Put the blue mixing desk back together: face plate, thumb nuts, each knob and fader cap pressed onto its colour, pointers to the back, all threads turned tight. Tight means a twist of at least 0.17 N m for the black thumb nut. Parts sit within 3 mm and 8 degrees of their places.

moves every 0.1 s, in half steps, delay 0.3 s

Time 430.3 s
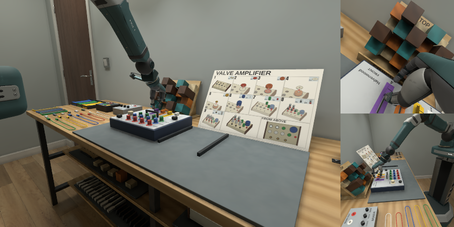C513 R480541475488598514561496579014t516526625i515567626m507543574e444432383

R497498501492484490500t499506500i500494500
R497500501492482490500t500505500i500495500
R497500501493484489500t501506500i501494500
R497500501493486491500t501506500i501494500
R499500502494490494500t500505500i501494500
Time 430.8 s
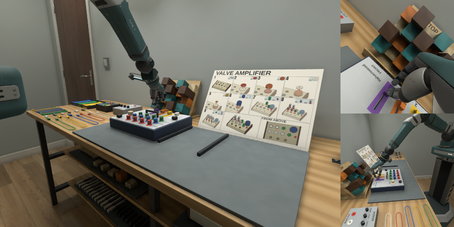C513 R480541475495600506550497587000t515536625i516558626m507543574e443433383

R499502502498494496500t500506498i501495498
R500504500t500510497i501490497m500500498
R498508499t501509497i501493498m500500497
R500512500t500505499i500498500m500500497
R500516500t501508498i501495499
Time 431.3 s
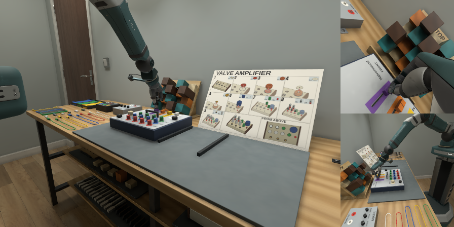C513 R479541475500600501541499591000t515541625i517552626m507543574e443433384

R500522500t501511496i501491497m500500498
R500526500t501512496m500500497
R500528500i502490496m500500497
R498528499i502490496m500500497
Rm500501498
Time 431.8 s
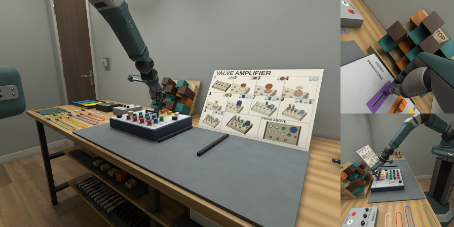C513 R479542475501600502541498591000t514542625i517552626m507543570e443434384

R501528498t502514495i502487495m500501498
R502528497t503515495i502486495m500501498
R505528499m500500497
R506528501t502512496i502488496m500501497
R502528504t501509497i501492497m500500499
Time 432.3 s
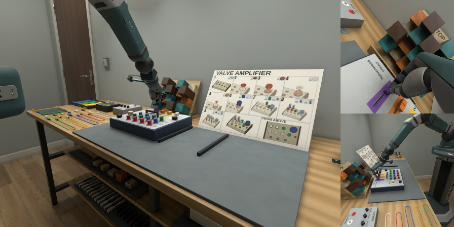C513 R479542475501600502541498591000t514542625i517552626m507544566e443434384

Rt501506498i501496499m500500503
R500530500t501502499i500500501m500499506
Rm500499507
Rt502510497i501493497
R501528498t502514496i502488496m499500500
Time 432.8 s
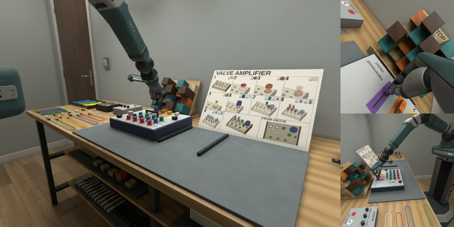C513 R479542475500600502541498591000t514540625i517551625m507544566e443435385

Rt502510497i501492497m500500497
Rt501502499i500501500m500500499
Rt502508497i501495498m500500502
R501528498t503515494i503487495m500500499
R501526498m500500497
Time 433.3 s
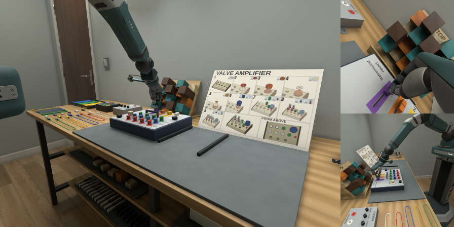C513 R479542475500600502541498591000t514541625i517551625m506544569e443435384

R501512498m500500497
R503496499m500500497
R514482492501502498500t502515496i499487495m500500497
R526472480504504498500
R534478469504508498500m500501498
